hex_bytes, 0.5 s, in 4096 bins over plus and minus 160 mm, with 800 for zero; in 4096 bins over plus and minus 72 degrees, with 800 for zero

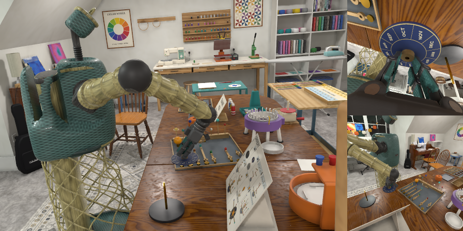R -2 622 1265, -56 83 3, -2 2 -100, 29. Base. Camera 1560, -2 32 95, 100 8 0

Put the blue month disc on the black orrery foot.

62EB7A84D7C77FD7A3FF9800800800
